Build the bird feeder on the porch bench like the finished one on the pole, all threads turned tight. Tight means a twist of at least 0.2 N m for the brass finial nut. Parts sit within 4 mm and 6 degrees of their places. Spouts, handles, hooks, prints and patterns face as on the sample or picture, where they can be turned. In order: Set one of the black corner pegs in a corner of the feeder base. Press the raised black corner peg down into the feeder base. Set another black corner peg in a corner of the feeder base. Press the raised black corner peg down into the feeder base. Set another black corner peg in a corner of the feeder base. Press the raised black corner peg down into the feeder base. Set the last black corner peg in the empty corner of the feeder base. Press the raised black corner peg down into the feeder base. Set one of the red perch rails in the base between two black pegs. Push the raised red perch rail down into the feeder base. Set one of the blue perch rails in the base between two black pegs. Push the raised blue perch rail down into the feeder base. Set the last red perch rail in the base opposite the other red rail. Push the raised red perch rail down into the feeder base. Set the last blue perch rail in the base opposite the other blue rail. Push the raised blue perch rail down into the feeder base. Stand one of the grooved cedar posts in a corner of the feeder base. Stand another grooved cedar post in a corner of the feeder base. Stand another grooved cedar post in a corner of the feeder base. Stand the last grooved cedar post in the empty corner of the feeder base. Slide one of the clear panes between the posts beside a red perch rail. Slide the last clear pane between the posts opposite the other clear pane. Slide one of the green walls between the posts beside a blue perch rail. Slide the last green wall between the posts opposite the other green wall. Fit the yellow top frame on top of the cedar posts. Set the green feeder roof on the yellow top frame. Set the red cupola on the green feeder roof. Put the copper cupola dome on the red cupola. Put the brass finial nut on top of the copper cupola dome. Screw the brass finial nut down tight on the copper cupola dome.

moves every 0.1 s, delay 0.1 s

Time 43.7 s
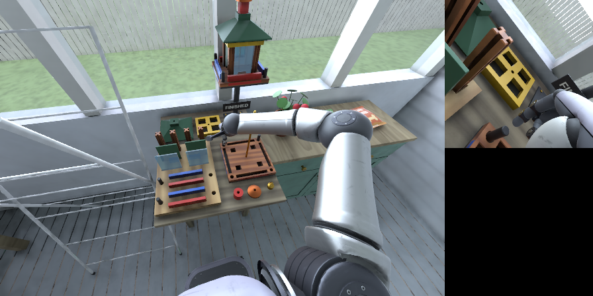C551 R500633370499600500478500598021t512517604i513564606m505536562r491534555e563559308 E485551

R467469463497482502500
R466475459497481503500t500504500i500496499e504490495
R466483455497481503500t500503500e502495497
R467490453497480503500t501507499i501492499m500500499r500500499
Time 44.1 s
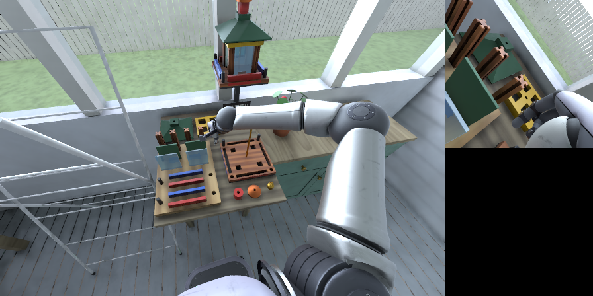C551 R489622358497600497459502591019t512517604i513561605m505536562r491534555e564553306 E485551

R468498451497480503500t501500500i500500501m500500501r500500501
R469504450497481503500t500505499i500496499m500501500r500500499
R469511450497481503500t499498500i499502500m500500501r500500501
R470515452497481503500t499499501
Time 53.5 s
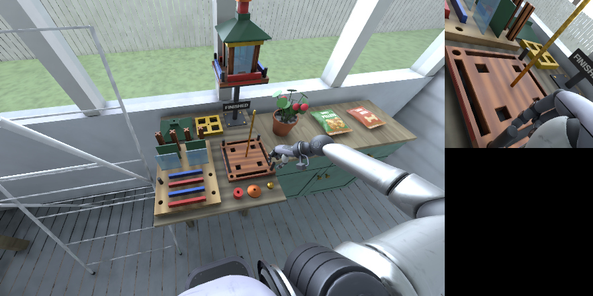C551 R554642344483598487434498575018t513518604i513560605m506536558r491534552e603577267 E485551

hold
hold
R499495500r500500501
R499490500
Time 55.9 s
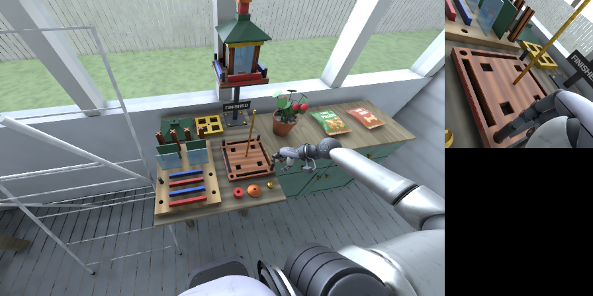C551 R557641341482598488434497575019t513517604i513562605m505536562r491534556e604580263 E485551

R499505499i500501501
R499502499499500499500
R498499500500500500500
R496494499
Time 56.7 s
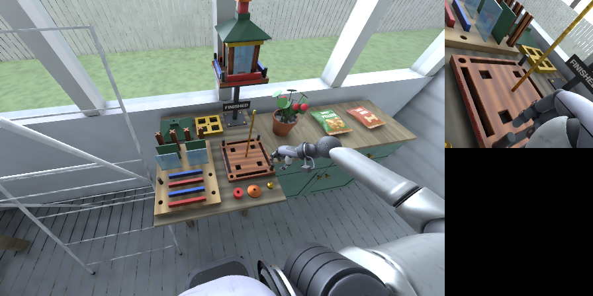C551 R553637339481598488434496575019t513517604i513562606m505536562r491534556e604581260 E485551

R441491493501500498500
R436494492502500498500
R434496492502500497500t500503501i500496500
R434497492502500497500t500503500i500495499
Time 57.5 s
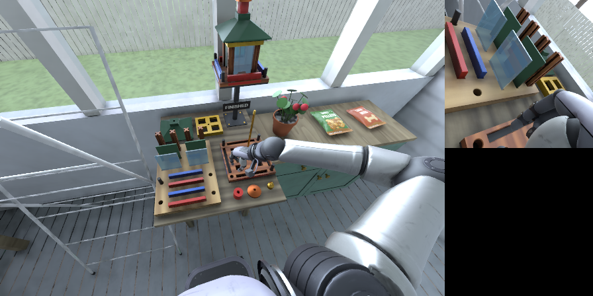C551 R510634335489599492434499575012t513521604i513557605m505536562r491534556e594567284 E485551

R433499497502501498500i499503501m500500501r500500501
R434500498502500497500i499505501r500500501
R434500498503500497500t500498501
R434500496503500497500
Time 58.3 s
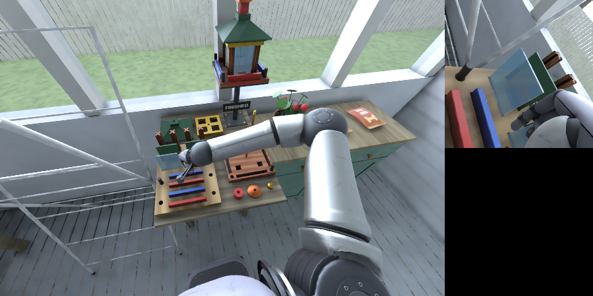C551 R464634332497600497434500575014t512521605i513558605m505536562r492534556e553561312 E485551

R439503488502500498500
R446505489502500499500
R455507490502500499500
R470509493
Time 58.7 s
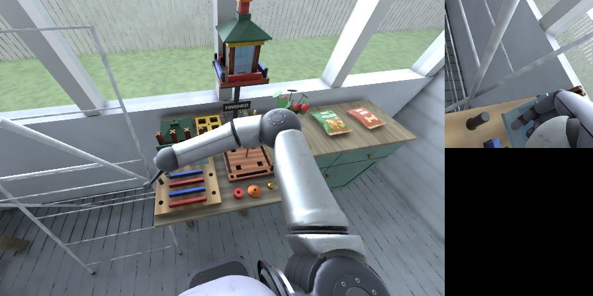C551 R443636328500600499434500575014t512521605i513558605m505536562r492534556e532564314 E485551

R483510496
R493508498
hold
hold
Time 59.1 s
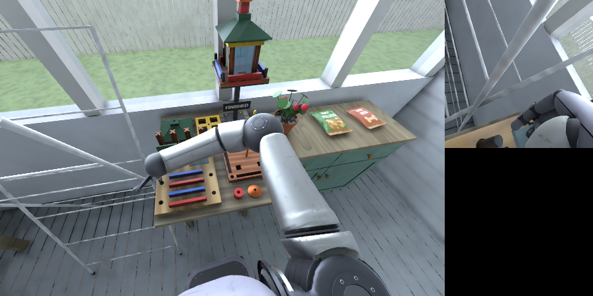C551 R437639327500600500434500575014t512521605i513558605m505536562r492534556e523566313 E485551

hold
hold
hold
R501499500
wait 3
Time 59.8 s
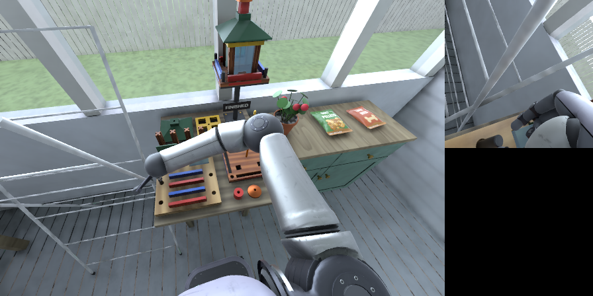C551 R437639327500600500434500575014t512521605i513558605m505536562r492534556e523566313 E485551

R500507499
R500514499
R500519498
R500518499e498513500
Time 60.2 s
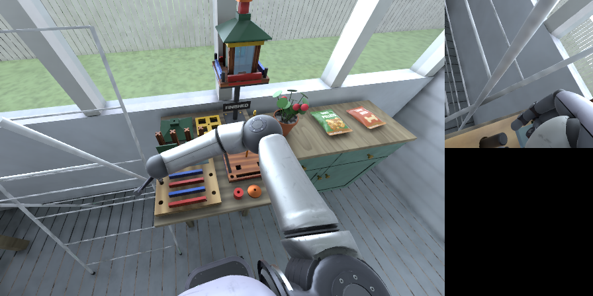C551 R437642327500600500434500575014t512521605i513558605m505536562r492534556e522567313 E485551

R500512499e500511501
hold
hold
Rt500506500i500496500
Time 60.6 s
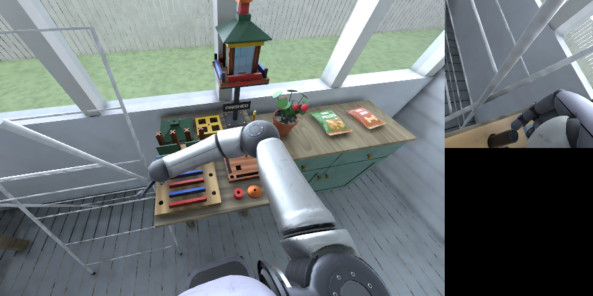C551 R437647327500600500434500575014t512521605i513558605m505536562r492534556e522572313 E485551

Ri500495500
Rt500506500i500495500
R500499499t500506500i500495500
Rt500505500i501495500
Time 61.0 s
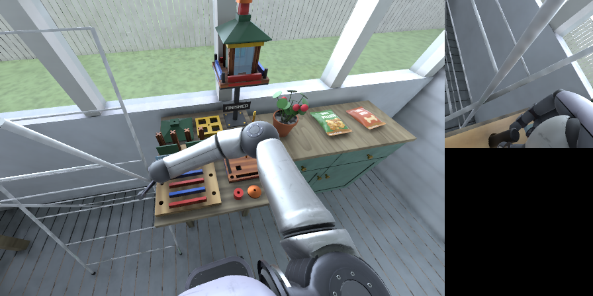C551 R437647327500600500434500575006t513527605i513553605m505536562r492534556e522572313 E485551

Rt500505500i501495500
Rt501504498i501496498
Rt501509496i501491496m500500498r500500498
Rt501515494i502486494m500500497
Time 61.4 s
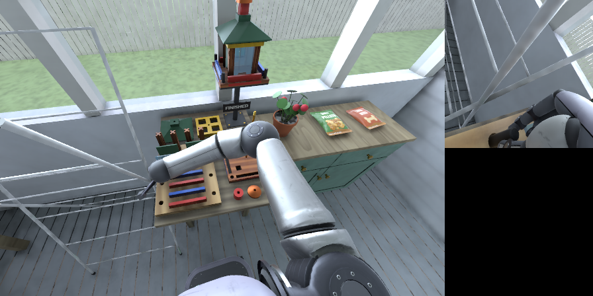C551 R437647327500600500434500575003t513528605i513551605m505536562r492534556e522572313 E485551

Rr500500497
R500498499m500500497
R500493499i502487496m500500497r500500498
R500486499r500500498
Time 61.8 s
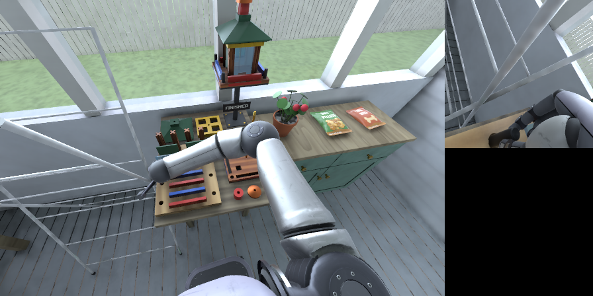C551 R437647327500600500434500575001t512529604i513550605m505537559r492534553e522572313 E485551

R503477499
R509470499t502514495m500500497r500500498
R524468499
R540471499r500500498
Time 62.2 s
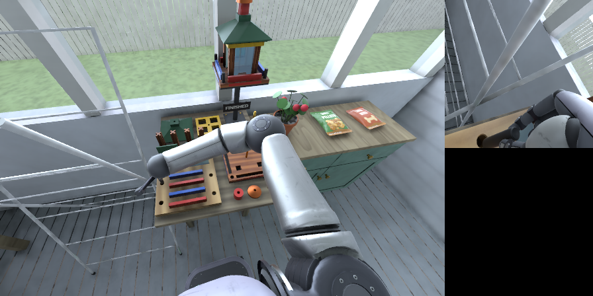C551 R439639327500600500434500575001t513529604i513550605m505537556r492534550e524567314 E485551

R553478502m500500498r500501498e556484500
R559484505
R561491508
R561496510m500501499r500501499
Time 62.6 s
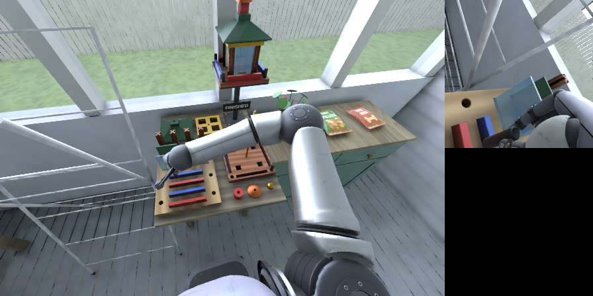C551 R457631328500600500434499575001t513530604i513550605m505537554r492535548e541560314 E485551

R561501510
R562503509e560504479
R562506507e558509475
R562508505
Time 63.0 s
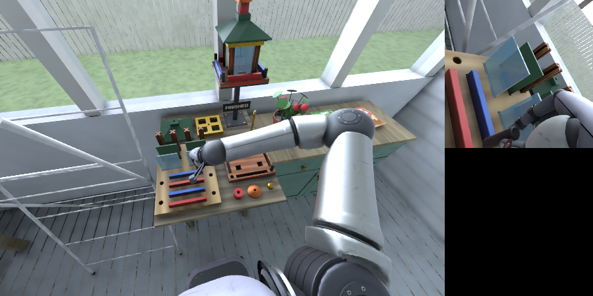C551 R480631332500600500434499575002t513530604i513550605m505538553r492536547e563559308 E485551

R560509504
R557511503
R549513502
R540514501
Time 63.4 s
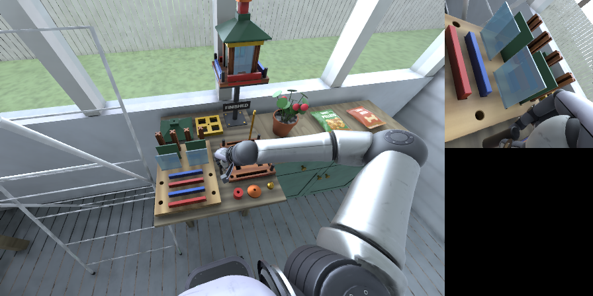C551 R501634334500600500434499575002t513530604i513550605m505538553r492536547e582563297 E485551

R525514501
R513513500
R504509500
hold
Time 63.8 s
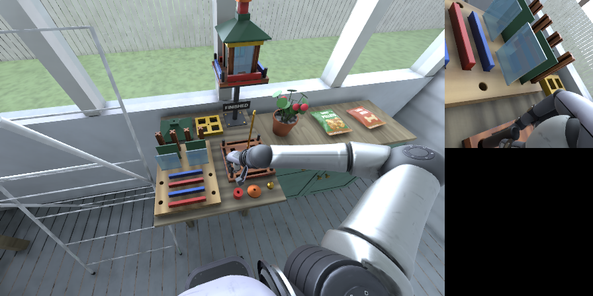C551 R510639334500600500434500575002t513530604i513550605m505538553r492536547e590566290 E485551

hold
R499500499
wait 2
R499501500501500502500
R500503499503500503500
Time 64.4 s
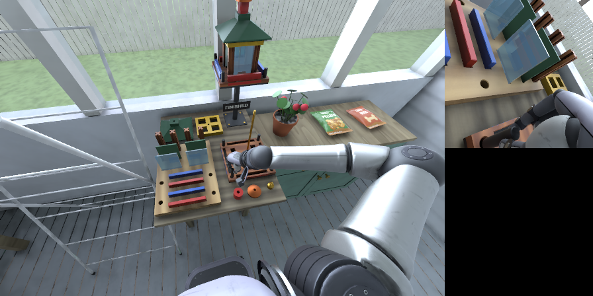C551 R510640334500600500434500575002t513530604i513550605m505538553r492536547e590567290 E485551

R500504499503500503500
R500505499
R499505500
R499505500
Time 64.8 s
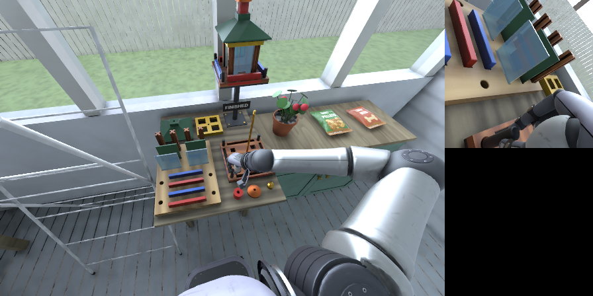C551 R510641334497600503434496575002t513530604i513550605m505538553r492536547e591568289 E485551

hold
hold
R500502499t502513496
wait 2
R499501499
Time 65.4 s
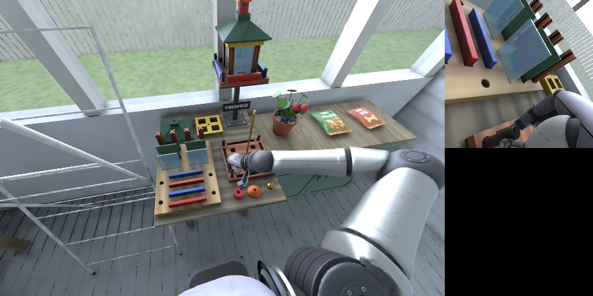C551 R510642334497600503434495575002t513530604i513550605m505538553r492536547e590569290 E485551

R499500500t501509497i502490496
Rt500503499i500496499
Rt500499500i500501500
R499500499t500498500i500502500
Rt500497500i500503500
Rt500496500i499504500
Rt500490500i499510500m500498503r500499503
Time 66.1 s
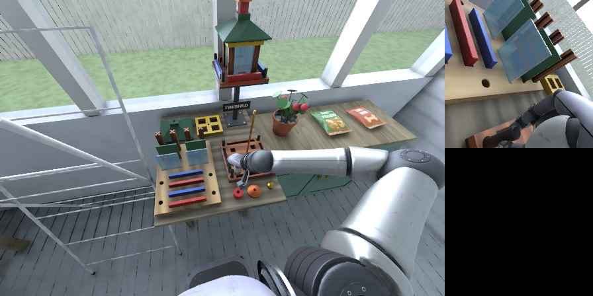C551 R510642334497600503434496575006t513527604i513553605m505538553r492536547e590569289 E485551

Ri500508500m500499503r500498505
Ri500505500m500499506r500498506
Rm500500505r500499505
Rm500500505
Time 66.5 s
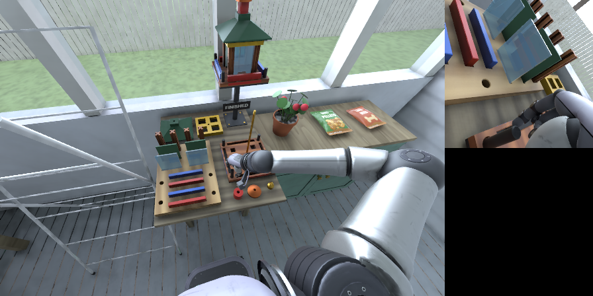C551 R510642334497600503434496575018t512518604i512562605m505536558r492534553e590569290 E485551

Rm500500504
R499498500m500500502r500500501
R499494500
R499489499
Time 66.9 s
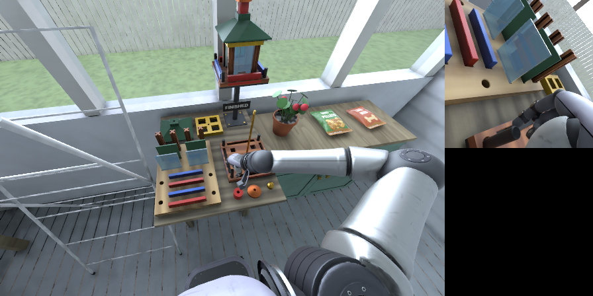C551 R510642334497600503434496575019t512517604i512562606m505536562r492534555e590568290 E485551

R499485499
R498484500
R494487505
R490492510
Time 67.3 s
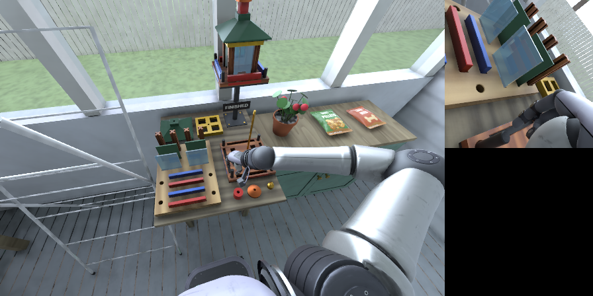C551 R510637335497600503434496575019t512517604i512562606m505536562r492534555e591567288 E485551

R488497512
R489501510
R493504505
R497507502
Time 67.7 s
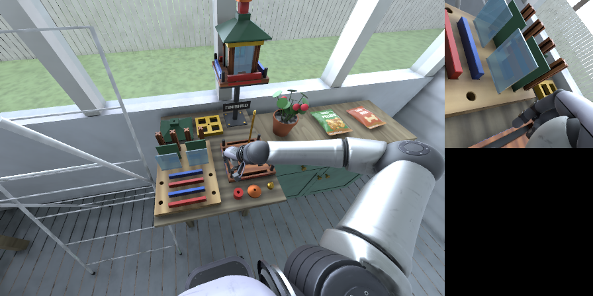C551 R506636338497600503434496575019t512517604i512562606m505536562r492534555e588565292 E485551

R499509499
R501511499
R501513499499500499500t500498501
R501514500
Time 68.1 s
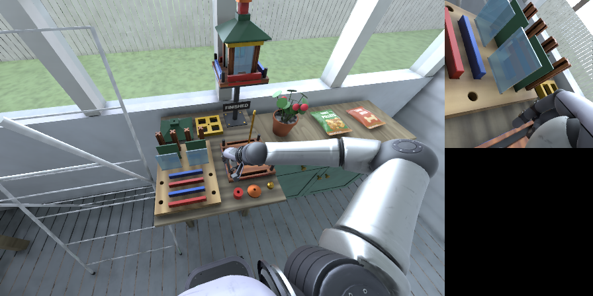C551 R506638339497600503434496575018t513519604i512562606m505536562r492534555e587566294 E485551

R501515500t499497501
R502515500
hold
R502512499
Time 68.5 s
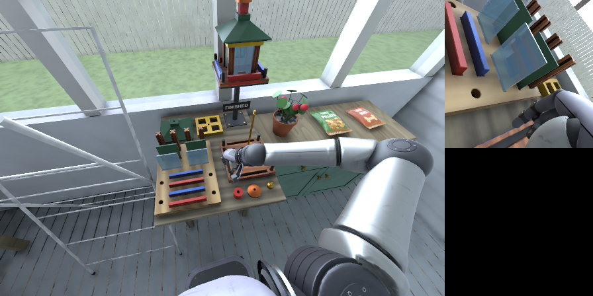C551 R506641339497600502434497575018t513518604i512562606m505536562r492534555e586566295 E485551

Rt499497501
hold
Rt500496501
hold
R501509500t500495501
R500506500
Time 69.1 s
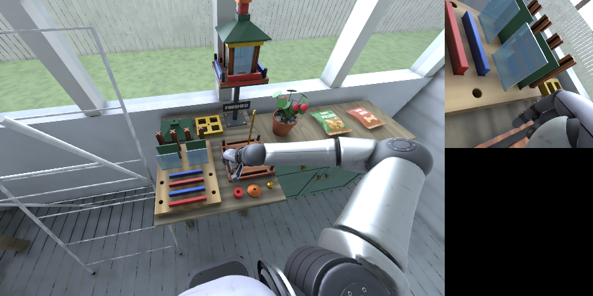C551 R506641339498600502434497575018t512518604i512562606m505536562r492534555e586566296 E485551

R500503500
R500500499t501495501
R500496499t501496501
R499493499
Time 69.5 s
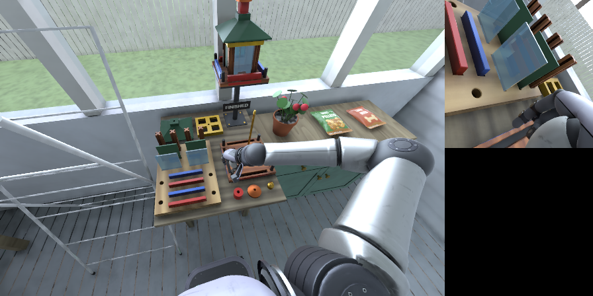C551 R506640338498600502434497575021t512516605i512562606m505536562r492534555e586566294 E485551

R498489499t501500500
R497489499t500503500
R497492499t500503499
R498498498
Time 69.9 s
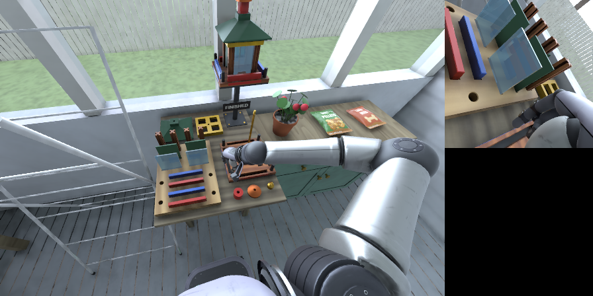C551 R505637338498600502434497575021t513515605i512562606m505536562r492534555e586565294 E485551

hold
Rt500501500
hold
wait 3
R498500499
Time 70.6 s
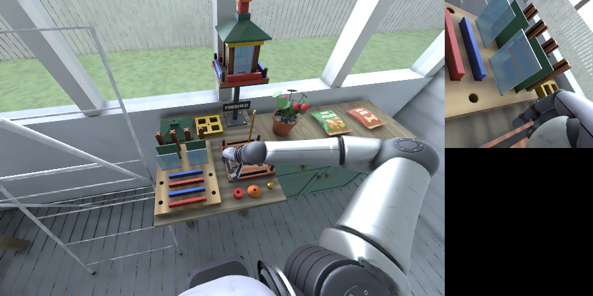C551 R505637338498600502434497575019t513517605i512562606m505536562r492534555e586565294 E485551

hold
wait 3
Rt500499500i500501500m500500501
Rt499493501i501508501m499501510
Rt499484501i503517501m499510528
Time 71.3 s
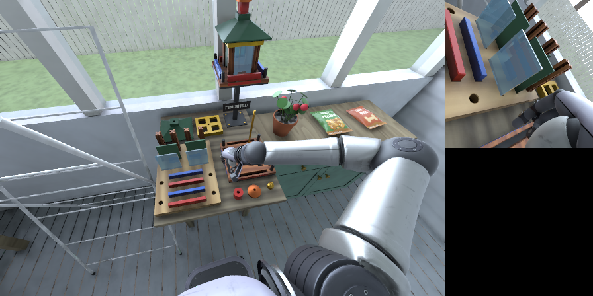C551 R505637338498600502434497575019t513517605i512562606m505536562r492534555e586565294 E485551

Rt500477499i506522499m498535540
Rt500479498m500547533
Ri505511498m501540515
Rm502525502
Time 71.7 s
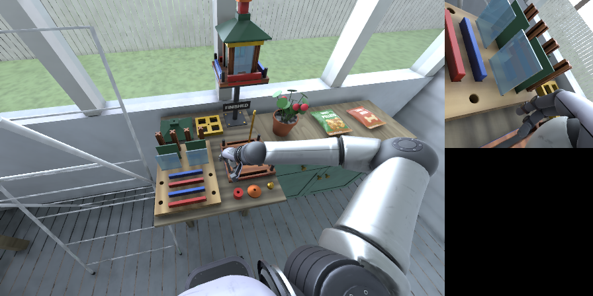C551 R505637338498600502434497575065t512496605i517583606m504564603r492534555e586565294 E485551

Ri501503499m501512499
hold
hold
R497494498500500499500t500512501i500493500m500490500
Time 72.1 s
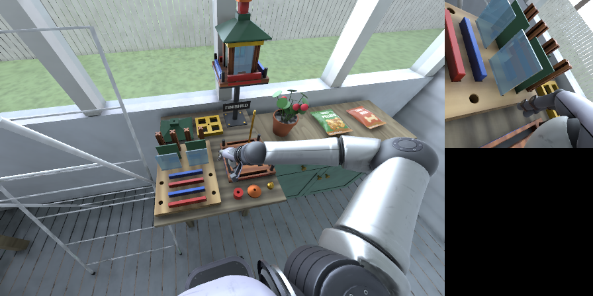C551 R505637338498600502434497575081t512490603i520587605m505589605r492534555e586565294 E485551

R493489495500501498500t500515501i500490500m500487500
R483486487502504495500t500514501i500490500m500488500
R474488480503508492500t500511500i500490500m500488500
R466492474505512489500t500512500i501489500m500488500e460491530
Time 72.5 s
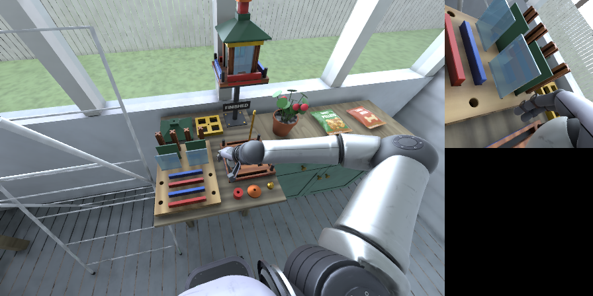C551 R503635336500600502435498576061t512503605i519577606m505578605r492534555e584563295 E485551

R462496471506515487500t500512500i500490500m500488500
R460501470507515486500t500511500i500490500m500488500
R460504469507516485500t500510500i500488500m500488500
R460508469506516485500t501502499i500497499m500498499
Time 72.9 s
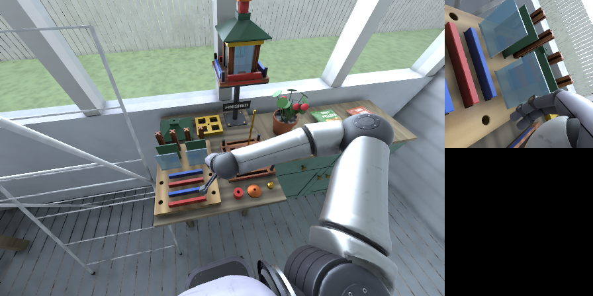C551 R491632327516598508448502586035t512516605i520565606m505564605r492534555e566559307 E485551

R461511469506516485500t500502500i500496500m500498500e410508517
R462512470507515485500t500502500i500497500m500499500e412515507
R463513470506514486500t501508498i500494499m500495499r500500499e415518497
R466512472506512488500t500501500i500498500m500499500r500501500e424510489
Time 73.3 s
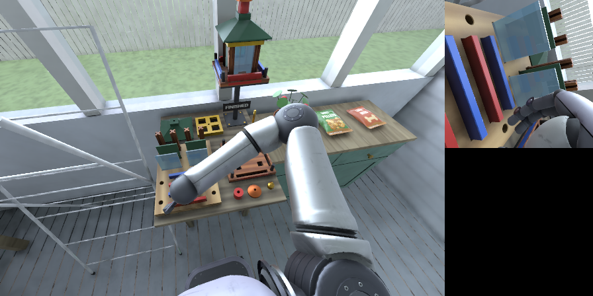C551 R478636316536593510467503594025t512521605i520558606m505559605r492534555e535561314 E485551

R470512475504510490500t500506498i500497499m500498499r500500499e434502483
R479512482503506494500t500499501i500500501m500499501r500500501e453498484
R487511489502503497500t500503500i500498500m500498500r500499500e470499488
R495507494t501507498i499496499m500496499r500500498e485499493
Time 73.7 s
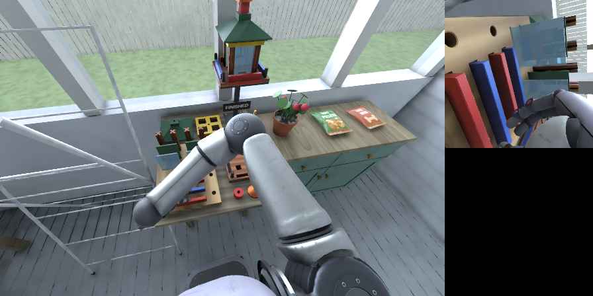C551 R468641307549587510480501598016t513526604i520554605m505556604r492534555e511563309 E485551

Rt500498500i500501499m500500501r500500501
Ri500502500m500501501r500500501
Rm500502501
hold
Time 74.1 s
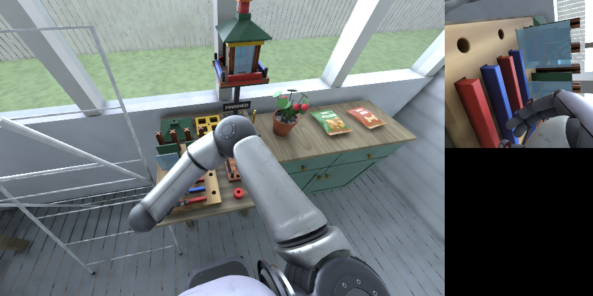C551 R467642306549586510480500598015t513526604i520554605m505554605r492534555e507563308 E485551

R500501500
R500507500
R500514500
R500518499
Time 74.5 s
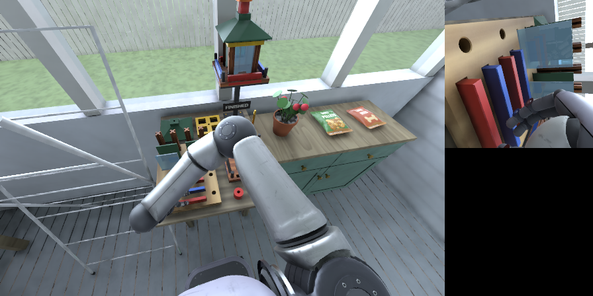C551 R467644306549586510480500598019t513524604i520555605m505555605r492533556e506563308 E485551

R499517499
R500511500
hold
R500501500
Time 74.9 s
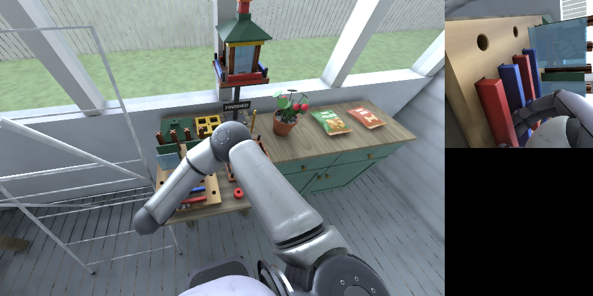C551 R467649306549586510480500598019t513524604i520555605m505555605r492533556e505566307 E485551

R500500499t500503500i500497500m500495500
Rt500504500i500496500
Ri500496500m500495500
Rt500503500i500496500m500494499
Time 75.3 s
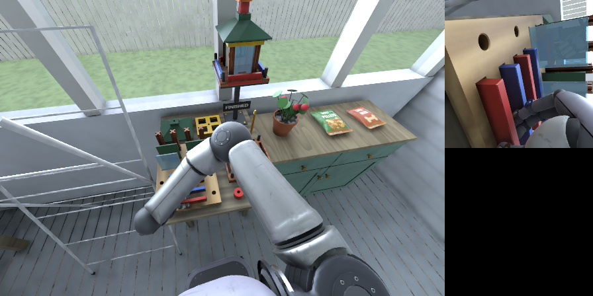C551 R467649306549586510480500598013t513526604i520552605m505551606r492533556e505567307 E485551

Rt500503500i500496500
Rt500499500i500495500m500499500
Ri500497500m500501500
Rt500507498i500498499m500497498r500500499
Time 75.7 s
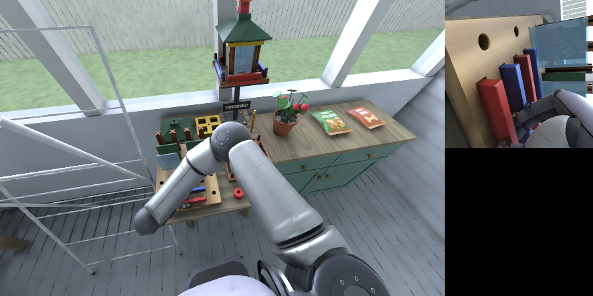C551 R467649306549586510480500598010t513526605i520549606m505549606r492533556e505567307 E485551

Rt501514496i499496498m500493497r500500498
Rt502518494i498493497m499491496r500500497
R500498499
R500493500i499492497r500500498
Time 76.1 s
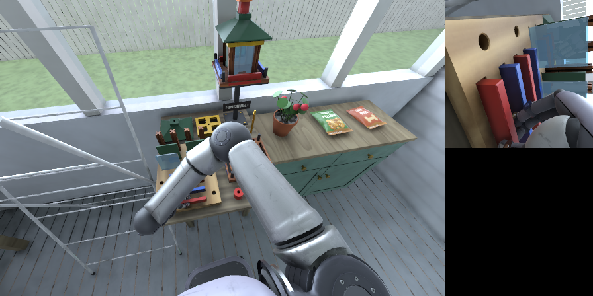C551 R467649306549586510480500598007t513528604i520549605m505548605r492533553e505567307 E485551

R500486501i499492497r500500498e507493503
R499477505r500500498
R499471511
R500465524r500500498
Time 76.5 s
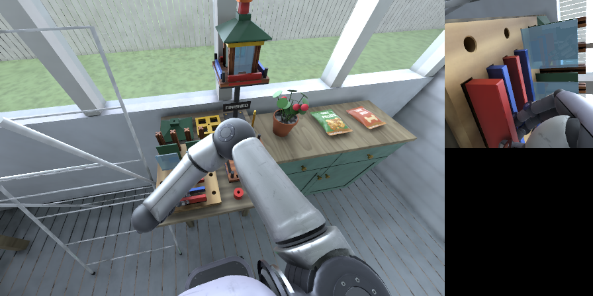C551 R467644307549587510480500598007t513528604i520548605m505548605r492534551e506565308 E485551

R501461536e524476505
R503460545
R507460548r500501498
R512462550
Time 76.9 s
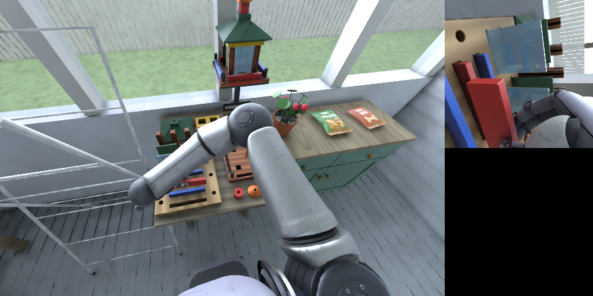C551 R467631320549587510480500598007t513528604i520548605m505548605r492534549e514556309 E485551

R516463550500500501500e534483503
R522467550501500501500
R529470549501499501500t501516495r500501499
R536476547
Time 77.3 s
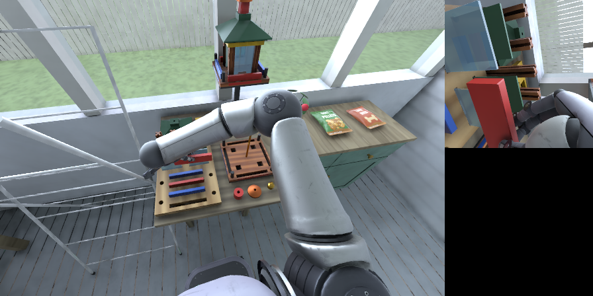C551 R473618338548587510480500598007t513528604i520548605m505548605r492535548e525549310 E485551

R542480544e542493499
R547485541e544497498
R550489539501500500500e545501497
R552492537e544502495
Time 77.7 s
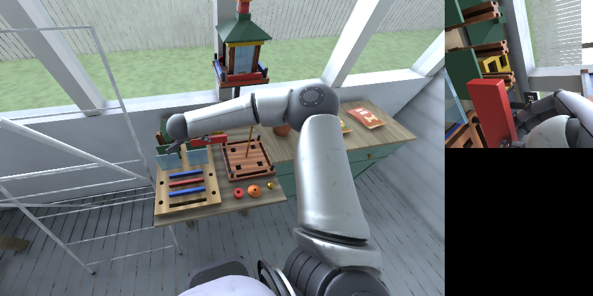C551 R489612354548587511479500598007t513528604i520548605m505548605r492535547e540546310 E485551

R553495534501499500500e542503493
R554498534e540506492
R553500534e536508492
R548505534
